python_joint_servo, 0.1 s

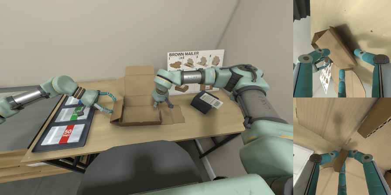R joints 90 35 -96 115 -142 100 147, 512 -138 57, 31 -3 -95, 9 100 0, 24, tips 0 -19 147, 17 10 147, -19 11 146. L joints 81 54 -87 100 -77 69 95, 484 149 85, -5 -71 -70, 14 69 -71, 71, tips 0 44 146, 38 -22 146, -38 -22 146. Torso joints 288. Base. Camera 106 -10 525, 69 -9 -72, -13 -99 0
right.servo_j([1.576, 0.605, -1.678, 2.008, -2.478, 1.752, 2.560])
right.gripper.move(0.024)
right.move_thumb(0.000, -0.019, 0.147)
right.move_index(0.017, 0.010, 0.147)
right.move_middle(-0.019, 0.011, 0.146)
left.servo_j([1.405, 0.941, -1.520, 1.739, -1.338, 1.199, 1.658])
left.gripper.move(0.071)
left.move_thumb(0.000, 0.044, 0.146)
left.move_index(0.038, -0.022, 0.146)
left.move_middle(-0.038, -0.022, 0.146)
torso.move(0.288)
base.move(0.000, 0.000, 0.000)

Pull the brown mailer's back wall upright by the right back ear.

right.servo_j([1.575, 0.614, -1.679, 2.009, -2.477, 1.748, 2.554])
right.gripper.move(0.015)
right.move_thumb(0.000, -0.014, 0.147)
right.move_index(0.012, 0.007, 0.147)
right.move_middle(-0.015, 0.008, 0.146)
left.gripper.move(0.072)
left.move_thumb(0.000, 0.043, 0.146)
left.move_index(0.038, -0.021, 0.146)
left.move_middle(-0.039, -0.022, 0.146)
